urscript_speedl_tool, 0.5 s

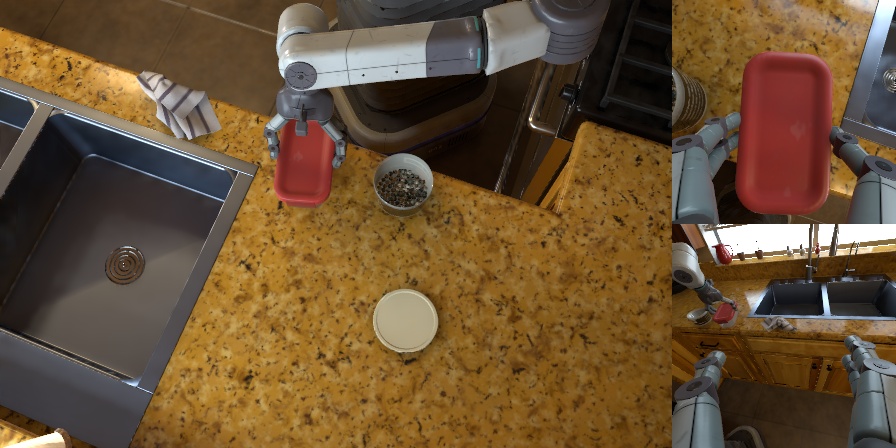R -337 890 1017, -12 45 -88, -98 7 17, 126, tips 0 -75 146, 12 74 147, -12 74 147. L -94 1085 523, -4 93 -38, -100 -1 10, 91, tips 0 56 145, 12 -52 146, -12 -52 146. Camera 1151, -4 94 34, 100 4 0

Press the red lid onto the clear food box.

speedl(in_tool([0.001, -0.002, 0.000, 0.00, 0.00, 0.00]), a=5) # right
rq_move(0) # right
set_thumb([0.000, 0.000, 0.000]) # right
set_index([0.000, 0.000, 0.000]) # right
set_middle([0.000, 0.000, 0.000]) # right
speedl(in_tool([0.010, -0.001, -0.023, 0.00, 0.00, 0.00]), a=5) # left
rq_move(101) # left
set_thumb([0.000, 0.000, 0.000]) # left
set_index([0.000, 0.000, 0.000]) # left
set_middle([0.000, 0.000, 0.000]) # left
